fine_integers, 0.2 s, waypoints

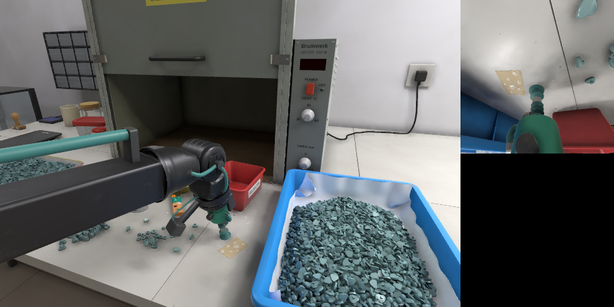R 937 -144 1, 23 -8 -97, 1 100 -8, 40. Camera 558 -407 373, 78 51 -37, 54 -84 -1
93721,-14412,91,-18,29120,-1160,4000

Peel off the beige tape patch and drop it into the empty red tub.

93740,-14708,984,11,29775,-595,4000
